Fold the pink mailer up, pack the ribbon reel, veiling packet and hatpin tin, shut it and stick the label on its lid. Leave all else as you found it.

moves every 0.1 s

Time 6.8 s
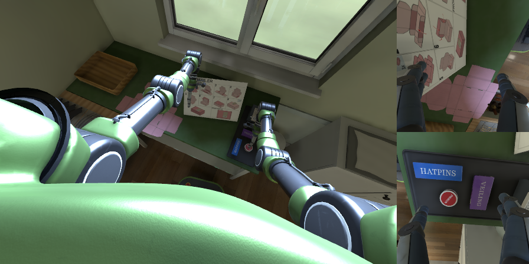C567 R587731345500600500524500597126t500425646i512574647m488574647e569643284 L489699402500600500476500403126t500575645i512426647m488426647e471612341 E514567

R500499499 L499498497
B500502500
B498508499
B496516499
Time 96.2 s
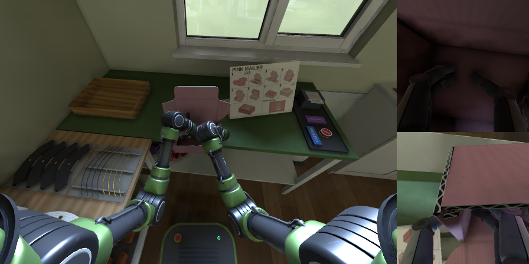C552 R525666375501587550400504495023t500484643i512527645m488521646e542654277 L487667379492594534600506505029t500523645i512477647m488478646e454652284 E500552

Rt500511496i500494499
Rt500513495 Lt500501500
Rt500514494i500493499m500486496
Rt500515494
hold
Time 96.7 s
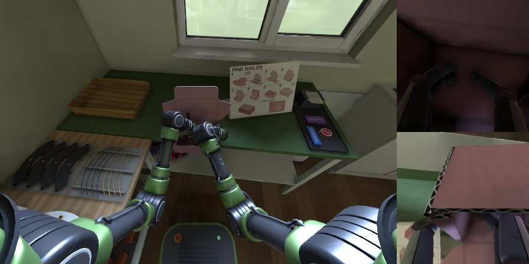C552 R525666376504586550400508495023t500484644i512526645m488520646e541654277 L487667379492594534600506505030t500524645i512477647m488478646e454652285 E500552

R502504500499500502500t500516493i500492499m500485496
R503503500499500508500t500517492i500491498m500484495 Lt500499500
R504501500499500513500
R505500500499500517500t500518492i500490498m500483495 Lm500497503
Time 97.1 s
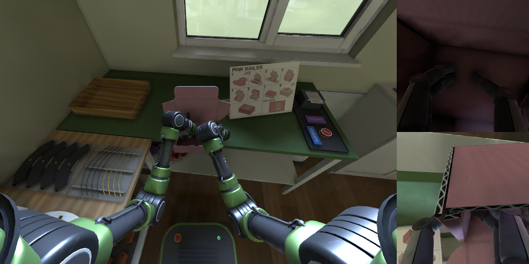C552 R526666375496587550400499495021t500485643i512526645m488520646e542654277 L487667379492594533600506505029t500523645i512477647m488478646e454652285 E500552

R506499500500501517500m500482494
R506498500500501516500i500489497m500480493
R505498500500501512500
R504498500m500478492
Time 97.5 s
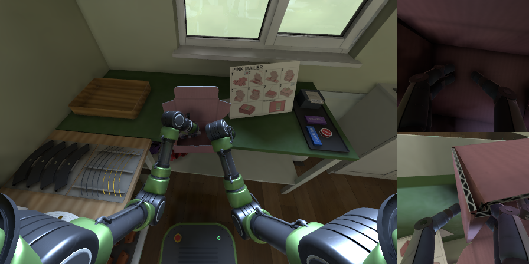C552 R527666375483585549401484495017t500489642i512524645m488521647e546655275 L487667379492594533600506505029t500523645i512477647m488478647e454652284 E500552

Rt500515493i500489497m500476491
Lm500496502
Rt500515493m500477491
hold
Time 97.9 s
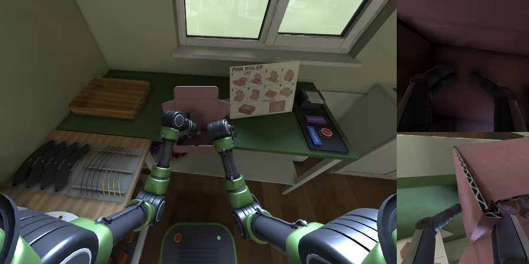C552 R527666375481585550402481495009t500491641i512517644m488516646e546655275 L487667378492594533600506505029t500523645i512477647m488477646e454652284 E500552

hold
Rt500515493i500496499m500479491 Lt500501500
hold
Ri500494498m500481492
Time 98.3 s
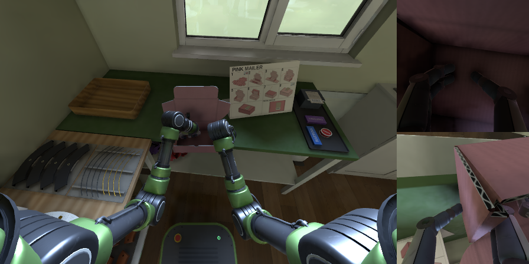C552 R527665375481585550402481495005t500493642i512514643m488514646e546655275 L487667378492594533600506505029t500523645i512477647m488477646e454652284 E500552

hold
R499499499500500498500
R499499499500500493500 Lm500497503
R498500499500500487500
R497501499500500484500
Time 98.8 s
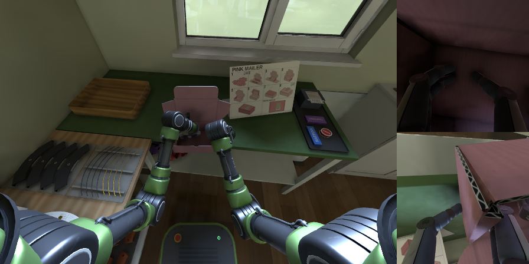C552 R527666375486586550401487495004t500492642i512514643m488513646e545655275 L487667378492594533600506505030t500524645i512477647m488477646e454652284 E500552

R496502500500500483500
R496503500500500484500t500516492
R496504500500500487500
L499507500
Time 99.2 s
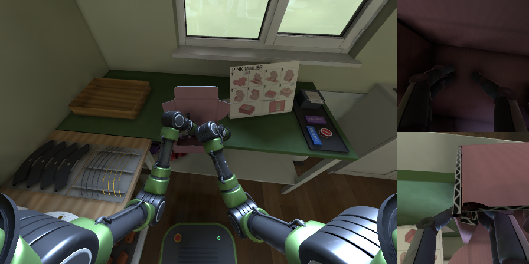C552 R527666375501587550400505495004t500492642i512514643m488512645e542654276 L487667379492594534600506505030t500524645i512477647m488477647e454652285 E500552

R498504499500500496500
Lm500498502
hold
hold
R498502500t500510495i500497499m500490496
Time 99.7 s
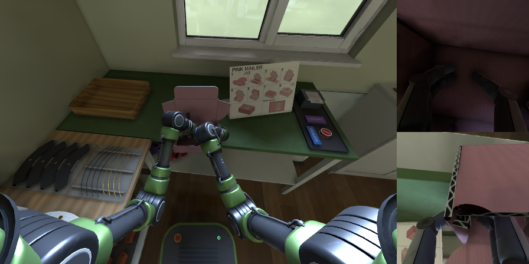C552 R527666375504586551400508495004t500492642i512514643m488511645e542654276 L487667379492594534600506505030t500524645i512477647m488477647e454652285 E500552

R498501500t500502499i500499500m500498499
R498499500t500499500i500501500m500501500
R499495499t500498500i500503500m500503500
R499481498t500498500i500504500m500504500
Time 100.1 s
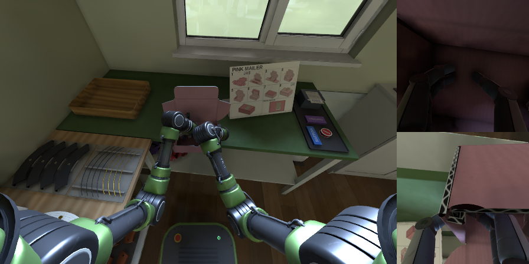C552 R526665375504586550400508495009t500488643i512515643m488513645e541654277 L487667379492594534600506505029t500524645i512477647m488478646e454652284 E500552

R501466497t500494500i500506501m500507500
R506452502501500505500t500490501i500506502m500507501
R511448508501499509500t500490502i500504503m500506501
R516458512502498513500t500494502m500504501
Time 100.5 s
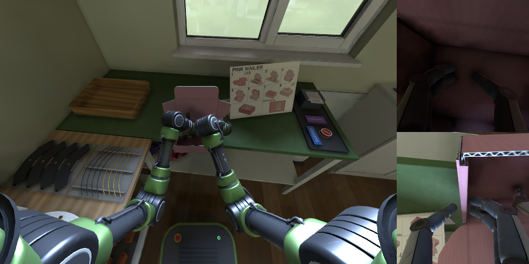C552 R528653376501586551400504495024t500479644i512521645m488520646e540652281 L487667379492594534600506505029t500524645i512477647m488478646e454652284 E500552

R517473512503498514500i500501502 Lm500496502
R512492508502498511500
R507505504
R502513501
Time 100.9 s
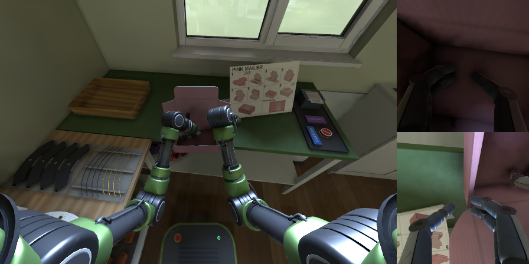C552 R531647379489584552401492492028t500477645i512522647m488522646e543652284 L487667378492594534600506505030t500524645i512477647m488477646e454652284 E500552

R500515500
R499514500 Lm500497503
R500516500i500501501
R501518500
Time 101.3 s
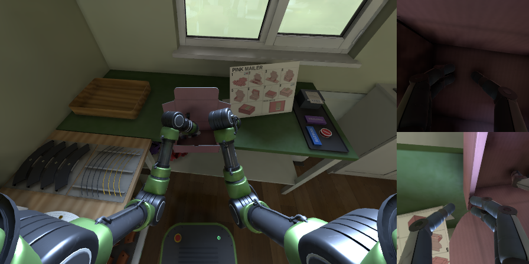C552 R531649379487584553401490492028t500477645i512521645m488522646e544652283 L487667379492594534600506505029t500524645i512477647m488478646e454652285 E500552

R501519500
Ri500502503 Lm500496502
Ri500502504 Lm500495502
R501512499i500502505
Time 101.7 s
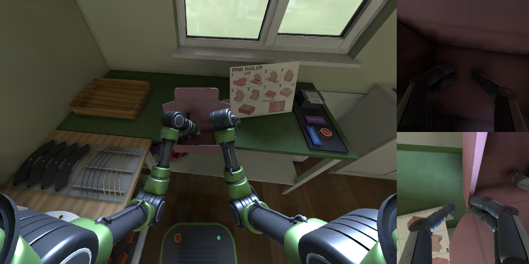C552 R531650380486583554401489492028t500477645i512522644m488522646e544653283 L487667379493594534600506505029t500524645i512477647m488478647e454652285 E500552

R501506499i500503505
R501505500i500503505
R501506500499500497500i500503505
Ri500503504
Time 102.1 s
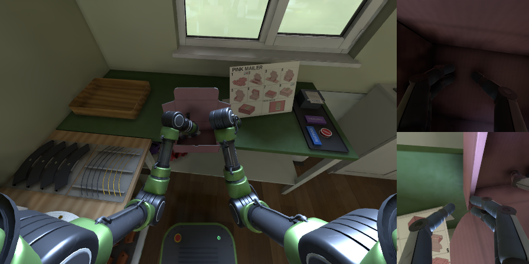C552 R531649379487584553401489492028t500477645i512522646m488522646e544652284 L487667379492594534600506505030t500524645i512477647m488477646e454652285 E500552

hold
hold
R499502501i500504502 L499501493500503499500
R497498500 L498493486500505499500
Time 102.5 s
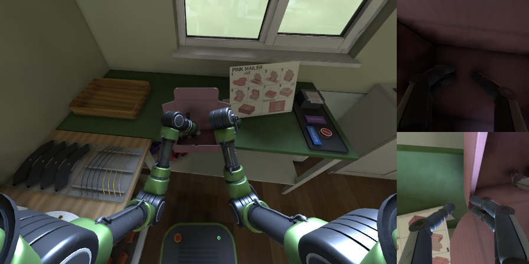C552 R531649379487584553401490492028t500477645i512522647m488522646e543652284 L487667378493594534600506504030t500524645i512477647m488477647e454652284 E500552

R490496496499501496500 L497478485500505499500
R483497492499502495500 L495462488
R482502489499502495500i500499499 L492447490m500502499
R487510491499502496500i500498498 L488442490m500503498
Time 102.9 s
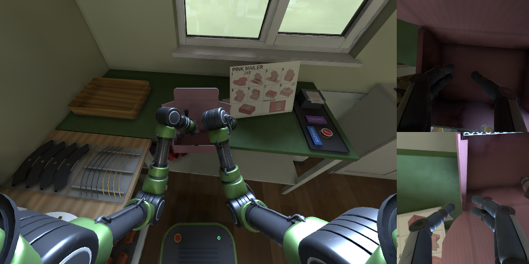C552 R527648376492585552400494494029t500477645i512524649m488522646e541652283 L485655373495594534600505500031t500524645i512477647m488475648e454652284 E500552

R493520495i500498498 L484448490m500503498
R497525498 L482458490m500502499
R499525499 L483472492
R500521499 L486482494
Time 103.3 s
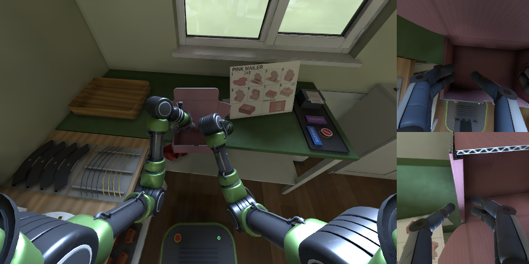C552 R526656376494586551400496495029t500477645i512523647m488522646e541653280 L480642371495594534600505500030t500524645i512477647m488477647e453649290 E500552

L492490496
R500506499 L496495498
hold
hold
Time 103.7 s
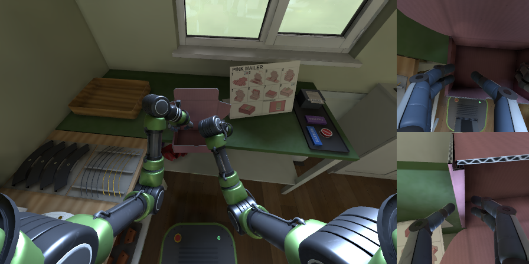C552 R526658376494586551400496495029t500477645i512523647m488522646e542654278 L478641370495594534600505500030t500524645i512477647m488477647e453649291 E500552

L500500499
hold
hold
hold
R501499498 L499500498
hold
hold
L500499498
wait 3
Rt500505500i500494499m500496500
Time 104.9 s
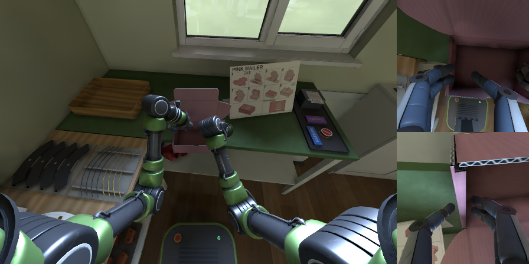C552 R526658375494586551400496495029t500477645i512523647m488522646e542654278 L478641370495594534600505500030t500524645i512477647m488477647e453649291 E500552

hold
Rt500505500i500494500m500496500
Rt500505500i500495500m500496500
Rt500505500i500496500m500496500
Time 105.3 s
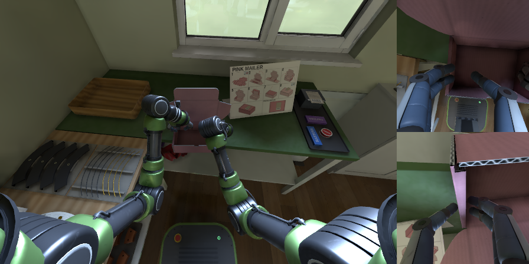C552 R526658375494586551400496495018t500483645i512517647m488518646e542654278 L478641370495594534600505500030t500524645i512477647m488477647e453649291 E500552

Rt500505500i500495500m500496500
Rt500505500i500495500m500496500
Rt500500499i500495500m500496500
Rt500499500i500498500m500496500
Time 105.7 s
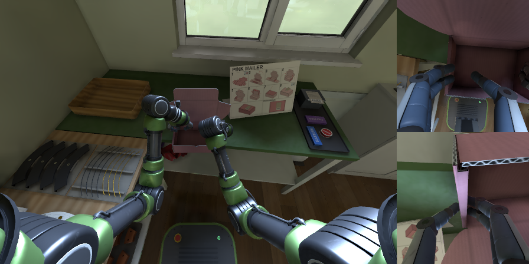C552 R526658375494586551400496495009t500487646i512512647m488513646e542654278 L478641370495594534600505500030t500524645i512477647m488477647e453649291 E500552

Ri500500499m500496500
Rm500496500
Ri500501500m500498500
Rt500505498i500496499m500498499
Rt500510496i500492498m500494497
Rt500513494i500489496m500491496
